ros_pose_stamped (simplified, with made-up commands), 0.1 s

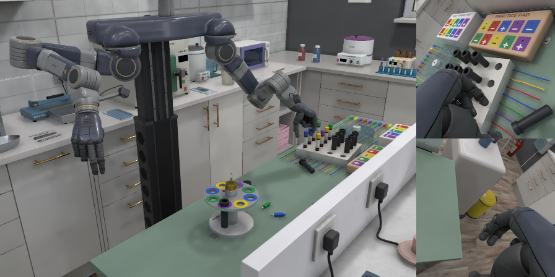R 379 -439 246, 0 0 -100, 92 -39 0, 45, tips 15 17 124, 24 77 125, 7 77 126, -10 40 66, -21 39 60. L 403 370 140, 1 -1 -100, -39 -92 0, 26, tips 15 -18 125, 15 -75 126, 6 -43 75, -10 -40 66, -21 -39 59. Base. Camera 1278 -729 677, -75 54 -38, 59 80 -2
right_pose: {position: {x: 0.3787, y: -0.4389, z: 0.2460}, orientation: {x: -0.834, y: -0.551, z: -0.001, w: 0.001}}
right_gripper: {position: 0.0452}
right_thumb: {thumb_x: 0.0150, thumb_y: 0.0168, thumb_z: 0.1241}
right_index: {index_x: 0.0237, index_y: 0.0767, index_z: 0.1250}
right_middle: {middle_x: 0.0068, middle_y: 0.0774, middle_z: 0.1257}
right_ring: {ring_x: -0.0097, ring_y: 0.0403, ring_z: 0.0663}
right_little: {little_x: -0.0211, little_y: 0.0387, little_z: 0.0600}
left_pose: {position: {x: 0.4026, y: 0.3698, z: 0.1401}, orientation: {x: 0.980, y: -0.198, z: 0.006, w: 0.004}}
left_gripper: {position: 0.0257}
left_thumb: {thumb_x: 0.0154, thumb_y: -0.0185, thumb_z: 0.1245}
left_index: {index_x: 0.0150, index_y: -0.0750, index_z: 0.1256}
left_middle: {middle_x: 0.0061, middle_y: -0.0434, middle_z: 0.0747}
left_ring: {ring_x: -0.0095, ring_y: -0.0405, ring_z: 0.0662}
left_little: {little_x: -0.0214, little_y: -0.0391, little_z: 0.0593}
base: {forward: 0.0000, left: 0.0000, turn_left: 0.000}

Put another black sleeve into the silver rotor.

right_pose: {position: {x: 0.3788, y: -0.4391, z: 0.2458}, orientation: {x: -0.834, y: -0.551, z: -0.001, w: 0.001}}
right_gripper: {position: 0.0457}
right_thumb: {thumb_x: 0.0152, thumb_y: 0.0167, thumb_z: 0.1241}
right_middle: {middle_x: 0.0068, middle_y: 0.0773, middle_z: 0.1257}
right_ring: {ring_x: -0.0097, ring_y: 0.0404, ring_z: 0.0663}
right_little: {little_x: -0.0208, little_y: 0.0386, little_z: 0.0601}
left_pose: {position: {x: 0.4001, y: 0.3752, z: 0.1154}, orientation: {x: 0.981, y: -0.188, z: 0.037, w: 0.008}}
left_gripper: {position: 0.0252}
left_thumb: {thumb_x: 0.0153, thumb_y: -0.0181, thumb_z: 0.1243}
left_index: {index_x: 0.0144, index_y: -0.0745, index_z: 0.1256}
left_middle: {middle_x: 0.0065, middle_y: -0.0434, middle_z: 0.0746}
left_ring: {ring_x: -0.0095, ring_y: -0.0406, ring_z: 0.0662}
left_little: {little_x: -0.0209, little_y: -0.0398, little_z: 0.0597}
base: {forward: 0.0000, left: -0.0001, turn_left: 0.000}
